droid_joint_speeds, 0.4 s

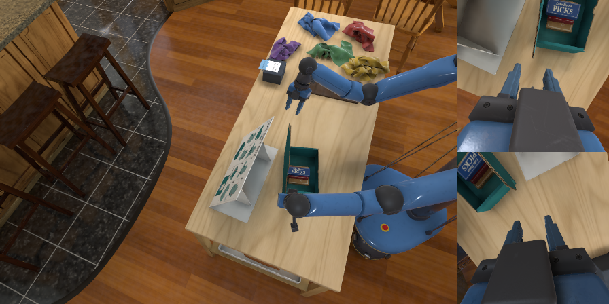R joints 5 45 77 18 -113 -54, 686 -208 197, 16 27 -95, 84 -55 -1, 45. L joints 11 58 50 27 -108 -97, 721 244 200, 5 -42 -90, -100 5 -8, 45. Torso joints 557. Base. Camera 844 652 1296, 10 -48 -87, -99 -9 -7

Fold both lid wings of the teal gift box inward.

[-0.06, 0.14, -0.35, 0.33, 0.11, -1.07, 0.52, 0.00, 0.00, 0.00, 0.00, 0.00, 0.00, 0.52, 0.000, 0.000, 0.000, 0.000]
